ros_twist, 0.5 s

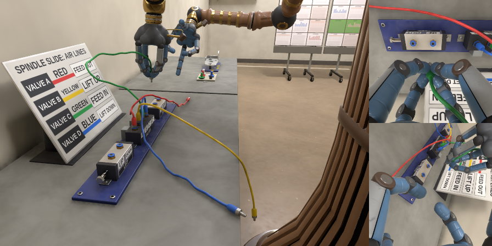R 595 -396 227, 16 82 -54, 98 -6 20, 28, tips 0 -23 163, 152 -5 152, 0 24 163, -144 0 160. L 660 -188 184, 10 -2 -100, -70 71 -8, 7, tips 0 13 178, 14 0 178, 0 -13 178, -13 0 178. Base. Camera 359 855 414, 15 -91 -38, -99 -16 0

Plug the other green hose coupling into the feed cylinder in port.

right_twist: {linear: {x: -0.001, y: 0.000, z: 0.000}, angular: {x: 0.00, y: 0.00, z: 0.00}}
right_gripper: {position: 0.028}
right_thumb: {thumb_x: 0.000, thumb_y: 0.000, thumb_z: 0.000}
right_index: {index_x: -0.004, index_y: 0.003, index_z: 0.003}
right_middle: {middle_x: 0.000, middle_y: 0.000, middle_z: 0.000}
right_ring: {ring_x: 0.000, ring_y: 0.000, ring_z: 0.000}
left_twist: {linear: {x: -0.019, y: 0.008, z: -0.100}, angular: {x: 0.01, y: 0.00, z: -0.01}}
left_gripper: {position: 0.000}
left_thumb: {thumb_x: 0.000, thumb_y: 0.000, thumb_z: 0.000}
left_index: {index_x: 0.000, index_y: 0.000, index_z: 0.000}
left_middle: {middle_x: 0.000, middle_y: 0.000, middle_z: 0.000}
left_ring: {ring_x: 0.000, ring_y: 0.000, ring_z: 0.000}
cmd_vel: {linear: {x: 0.000, y: 0.000}, angular: {z: 0.000}}
